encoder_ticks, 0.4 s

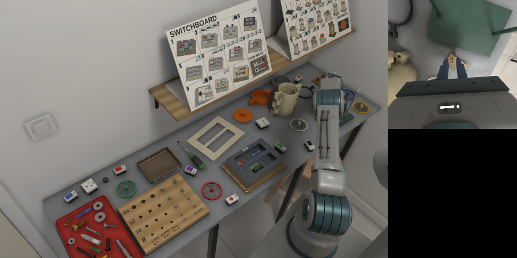R joints 56 71 -20 52 20 48 7, 368 -664 51, 4 -20 -98, -98 -18 -1, 18. Torso joints 552. Base. Camera 13 599 1182, 47 -49 -74, -72 -70 0
2685,2852,1824,2644,2281,2595,2123,18,552,0,0,2048

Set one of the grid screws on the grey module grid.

2686,2864,1826,2641,2282,2584,2124,19,552,0,0,2048
